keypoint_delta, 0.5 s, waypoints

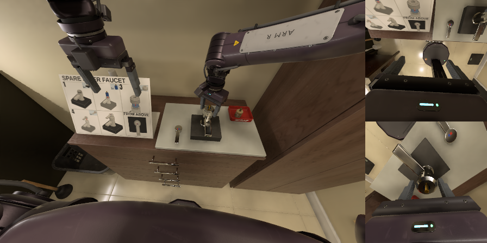R 121 404 393, 1 100 0, -73 0 69, 62. L -181 204 277, 0 100 0, 99 0 -13, 110. Base. Camera 560, 0 78 63, 100 0 0

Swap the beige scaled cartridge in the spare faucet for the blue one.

R500500501465500532534500466 L500500500 B500500500
